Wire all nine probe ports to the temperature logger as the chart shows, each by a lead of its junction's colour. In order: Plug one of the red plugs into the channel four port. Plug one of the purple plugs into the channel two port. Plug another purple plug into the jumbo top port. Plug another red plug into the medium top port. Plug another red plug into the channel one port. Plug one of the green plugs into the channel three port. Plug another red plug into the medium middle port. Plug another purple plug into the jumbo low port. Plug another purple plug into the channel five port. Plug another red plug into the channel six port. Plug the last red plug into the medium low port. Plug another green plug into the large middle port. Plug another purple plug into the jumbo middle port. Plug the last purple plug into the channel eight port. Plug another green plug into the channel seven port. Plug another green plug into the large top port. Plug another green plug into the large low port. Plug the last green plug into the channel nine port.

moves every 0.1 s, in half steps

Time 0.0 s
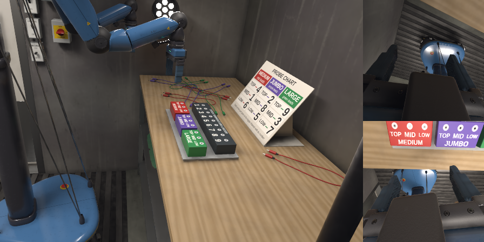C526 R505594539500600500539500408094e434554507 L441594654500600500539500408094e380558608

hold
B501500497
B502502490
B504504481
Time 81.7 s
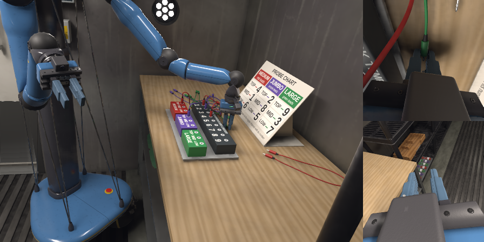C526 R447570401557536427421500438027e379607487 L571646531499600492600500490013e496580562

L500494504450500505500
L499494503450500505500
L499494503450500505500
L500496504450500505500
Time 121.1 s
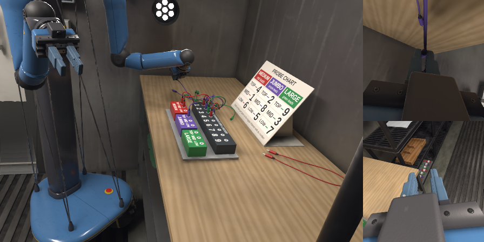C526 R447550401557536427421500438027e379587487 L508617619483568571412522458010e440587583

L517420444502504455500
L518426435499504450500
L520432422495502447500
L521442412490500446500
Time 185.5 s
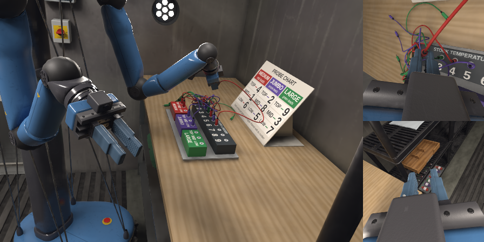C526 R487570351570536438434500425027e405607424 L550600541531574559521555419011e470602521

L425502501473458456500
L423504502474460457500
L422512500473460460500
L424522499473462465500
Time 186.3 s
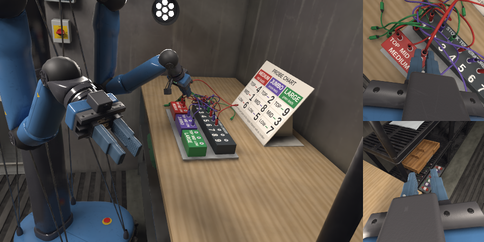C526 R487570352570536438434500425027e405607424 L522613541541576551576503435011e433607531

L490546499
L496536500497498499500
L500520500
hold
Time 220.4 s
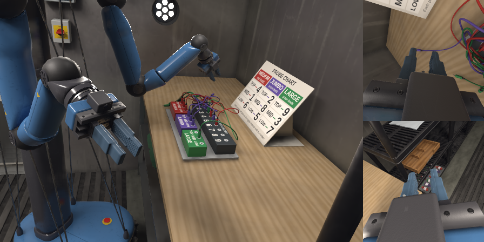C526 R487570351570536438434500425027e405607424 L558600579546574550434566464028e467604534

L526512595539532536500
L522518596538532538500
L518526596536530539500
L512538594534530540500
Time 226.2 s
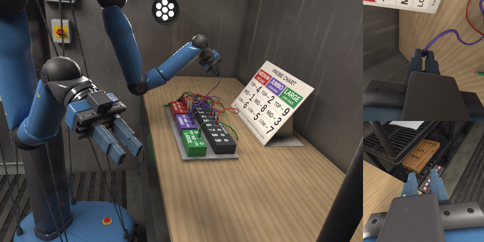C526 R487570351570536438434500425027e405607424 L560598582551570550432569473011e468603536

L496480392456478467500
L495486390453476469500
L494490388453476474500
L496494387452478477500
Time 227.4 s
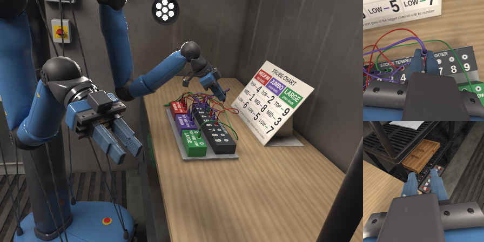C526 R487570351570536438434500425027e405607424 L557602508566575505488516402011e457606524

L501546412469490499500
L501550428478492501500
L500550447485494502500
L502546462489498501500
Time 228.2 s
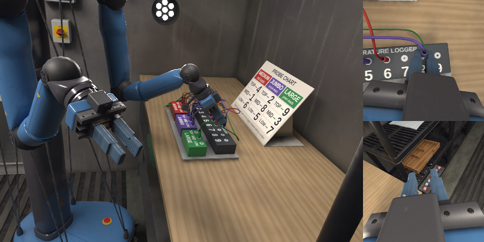C526 R487570351570536438434500425027e405607424 L557618491565576496494500400011e453606523

L500500500
hold
hold
L499508498
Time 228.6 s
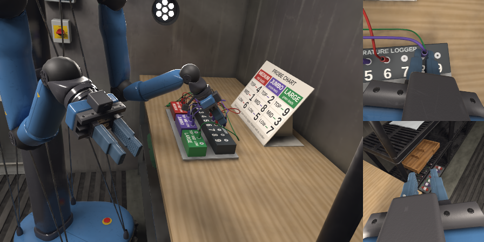C526 R487570352570536438434500425027e405607424 L557619491565576496494500400011e453606523

L499518498
L499522498
L500522500
L500518500
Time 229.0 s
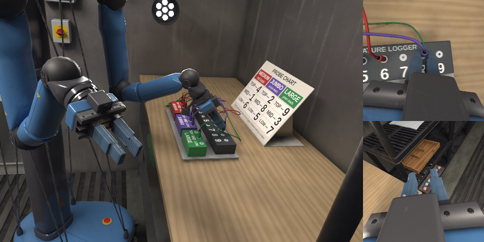C526 R487570351570536438434500425027e405607424 L557624490565576496494500400011e451607524

L500514500
L500512500
L500510500
L500506500
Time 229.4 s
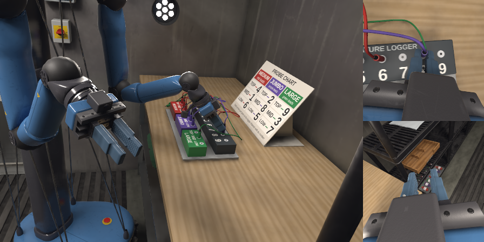C526 R487570352570536438434500425027e405607424 L557626491565576496494500400011e450607524

hold
L499502498500500500500
hold
hold
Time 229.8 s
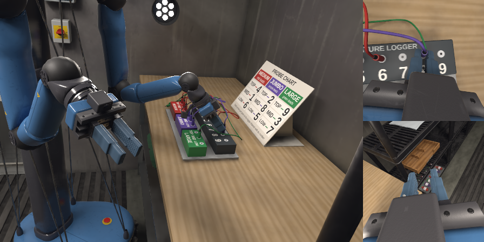C526 R487570352570536438434500425027e405607424 L557626490566575496494500400011e450607525

L498508501
L498518501
L496526500501500506500
L496532500503500510500
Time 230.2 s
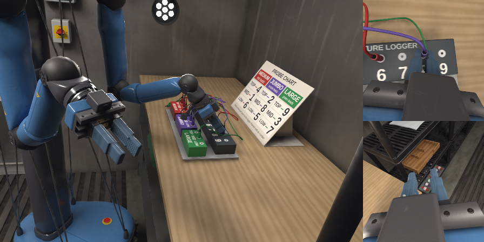C526 R487570351570536438434500425027e405607424 L557628490566575496494500400011e449607525

L494534501503500510500
L497528502503500510500
L495528503501500511500
L495526503
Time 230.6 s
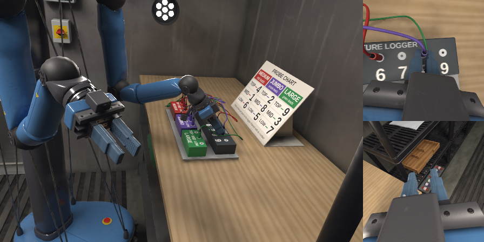C526 R486570351570536438434500425027e405607424 L557629490565576497494500400011e450607525

L498516501500500504500
L500506500498500501500
L500502500
hold
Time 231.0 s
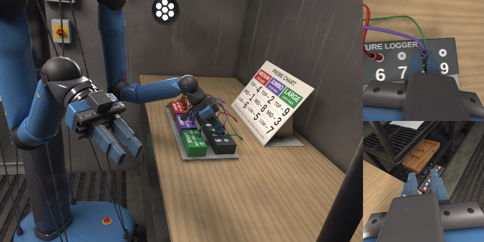C526 R487570352570536438434500425027e405607424 L557629491565576496494500400011e449607525

hold
L500502500500500500516
hold
hold
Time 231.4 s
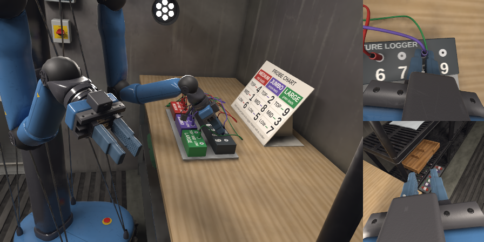C526 R487570351570536438434500425027e405607424 L557629491565575496494500400011e449607525

hold
hold
hold
L500498500
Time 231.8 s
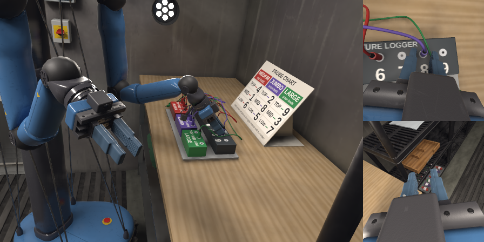C526 R487570351570536438434500425027e405607424 L557629491565576496494500400026e449607525

L488486500
L475470500
L467454503
L465448504
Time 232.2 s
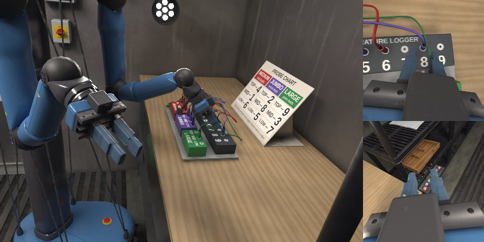C526 R487570351570536438434500425027e405607424 L552623491565576496494500400027e447607526

L478464501
hold
hold
hold
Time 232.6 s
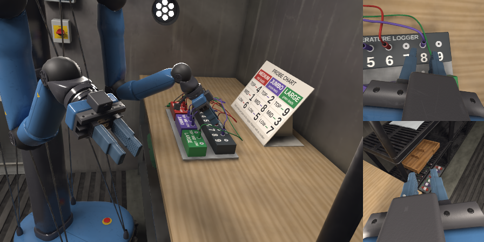C526 R487570351570536438434500425027e405607424 L550618491565576496494500400027e446607526

hold
hold
R498496501 L498496501
R500488500e500488500 L500488500e500488500
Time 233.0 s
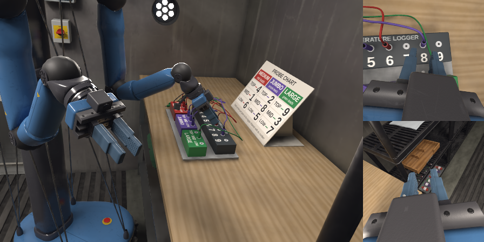C526 R487569352570536438434500425027e405607424 L549618491565576496494500400027e446607526

R500476500e498474501 L500476500e500474500
R500464500e498464501 L500464500e500464500
R500454500e504460495 L498454501e502460499
R500446500e509458492 L498446501e505458497
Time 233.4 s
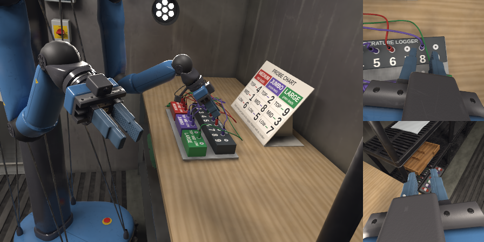C526 R487562351570536438434500425027e405600423 L550610491565576496494500400027e447600526

R500452500e504458495 L500452500e503458498
R500460500e498460501 L502460499e502458499
R500462500e498460501 L500462500e500460500
R498460501e500460500 L498460501e500460500
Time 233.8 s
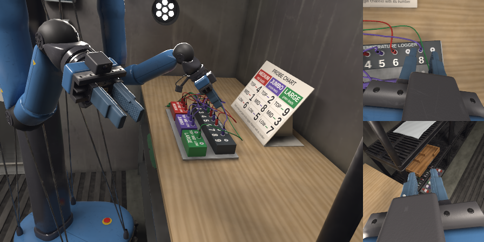C526 R487552351570537438434500425027e406590423 L550601491565576496494500400027e447591526

R498458501e500460500 L498460501e500460500
R500460500e498460501 L500460500e500460500
R500460500e500460500 L500460500e500460500
R500460500e500460500 L500460500e500460500
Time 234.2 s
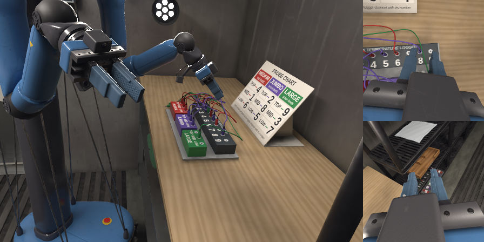C526 R487542352570537438434500425027e406582423 L549590491565576496494500400027e447582526

R500460500e498460501 L500460500e500460500
R500460500e498460501 L500462500e500460500
R500466500e494460506 L500466500e498460501
R500478500e489466509 L498478501e495464503
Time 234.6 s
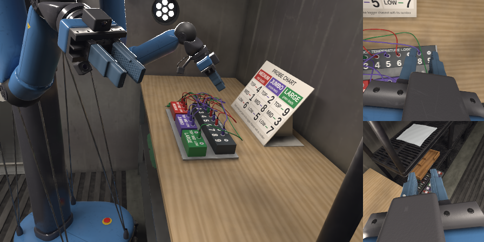C526 R487534351570536438434500425027e406573423 L550583491565576496494500400027e447573526

L498490501
R498498501 L500498500
hold
hold
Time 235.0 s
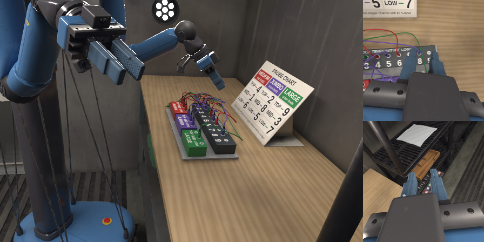C526 R487534352570536438434500425027e405571424 L549582491565576496494500400027e446571526

hold
L493502516507504501500
L486506533514510504500
L480508550520516507500
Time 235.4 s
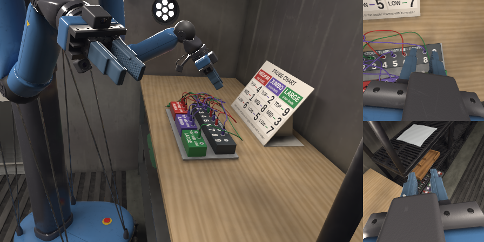C526 R487534351570536438434500425027e405571424 L548583496564577498489507401027e445571527

L476510559528520509500
L475514565535526513500
L473514570538530515500
L473514570541536516500
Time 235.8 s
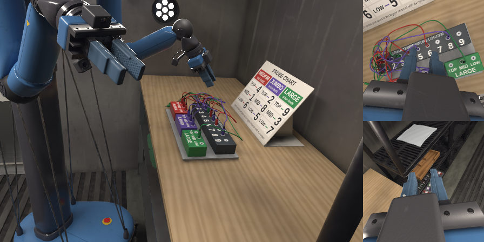C526 R487534352570536438434500425027e405571424 L542586511556582507467530411027e440571529

L472514569541540520500
L471514567539540524500
L473514566537542525500
L474514563535546526500
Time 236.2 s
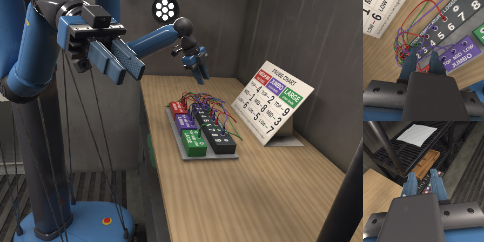C526 R487534352570536438434500425027e405571424 L536590525545588515435543438027e438571529

L474514563532546528500
L474514563528548530500
L473514561526550529500
L473514561521550529500
